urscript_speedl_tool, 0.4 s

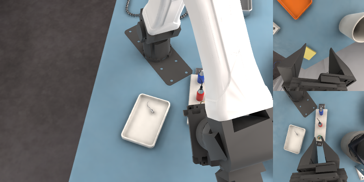R 83 563 327, -4 87 49, 100 0 9, 18. L 27 511 -167, 4 100 0, 52 -2 -85, 75. Camera 1470, -6 83 55, 100 7 0

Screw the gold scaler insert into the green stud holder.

speedl(in_tool([0.000, 0.003, 0.000, 0.11, 0.02, -0.20]), a=5) # right
rq_move(194) # right
speedl(in_tool([0.000, 0.000, 0.000, 0.00, 0.00, 0.00]), a=5) # left
rq_move(0) # left
